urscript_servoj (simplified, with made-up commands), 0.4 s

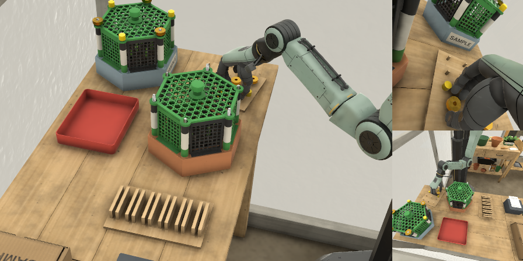R joints 85 11 101 2 -75 -3, 156 -561 29, 0 0 -100, 14 -99 0, 34, tips 20 30 148, 30 85 150, 8 83 149, -14 48 79. Torso joints 645. Camera 1018 432 1038, -44 -60 -67, -82 57 3
servoj([1.4825, 0.1855, 1.7662, 0.0330, -1.3043, -0.0476])
rq_move(179)
set_thumb([0.020, 0.030, 0.148])
set_index([0.030, 0.085, 0.150])
set_middle([0.008, 0.083, 0.149])
set_ring([-0.014, 0.048, 0.079])
set_torso([0.645])

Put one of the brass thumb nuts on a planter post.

servoj([1.4824, 0.1845, 1.7682, 0.0327, -1.3043, -0.0474])
rq_move(192)
set_thumb([0.019, 0.033, 0.148])
set_index([0.031, 0.080, 0.150])
set_middle([0.008, 0.079, 0.150])
set_ring([-0.014, 0.048, 0.080])
